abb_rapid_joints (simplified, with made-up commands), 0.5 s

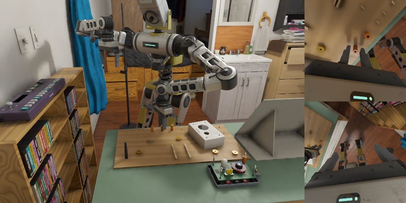R joints 110 41 -85 123 -67 96 -96, 320 -118 327, 0 0 -100, 0 -100 0, 110. L joints 52 63 -86 129 -123 78 46, 288 223 41, 0 0 -100, -40 -92 0, 29. Torso joints 420. Base. Camera 1013 748 569, -71 -58 -40, -63 78 0
T_ROB_R: MoveAbsJ [110.0,40.6,-85.3,123.1,-67.5,96.2,-95.6], v10, fine, tool0;
T_ROB_R: g_MoveTo 110.0;
T_ROB_L: MoveAbsJ [51.6,62.8,-85.7,129.0,-122.9,78.2,45.7], v10, fine, tool0;
T_ROB_L: g_MoveTo 29.3;
Set_torso [419.7];
Set_base [0.0,0.0,0.0];

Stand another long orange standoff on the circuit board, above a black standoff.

T_ROB_L: MoveAbsJ [51.6,62.8,-85.7,129.0,-122.8,78.3,45.8], v10, fine, tool0;
T_ROB_L: g_MoveTo 9.3;
